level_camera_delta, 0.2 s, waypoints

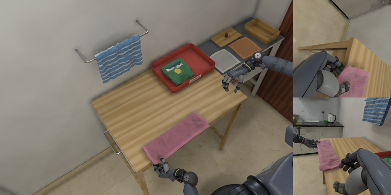R 391 1105 818, -23 79 -57, -97 -26 3, 35, tips 15 22 124, 21 72 125, 4 72 125, -13 72 122, -28 74 110. L -40 1268 476, -44 12 89, 59 -71 39, 25, tips 15 -28 124, 21 -68 125, 4 -69 125, -13 -67 122, -28 -71 110. Base. Camera 2099, -7 81 58, 100 8 0

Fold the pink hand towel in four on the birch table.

R500500500500500500501t500501500i500500500m500500500r500500500l500500500 L499496501500500500493t500497500i500504500m500505500r500504500l500505500 B500500500
